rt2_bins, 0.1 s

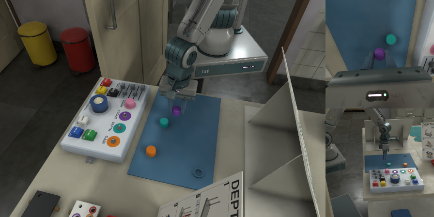R 431 -256 59, 0 0 -100, -38 -92 0, 29. Camera 959 -401 645, -67 12 -73, 17 99 1

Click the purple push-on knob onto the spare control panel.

0 126 110 132 128 128 128 253
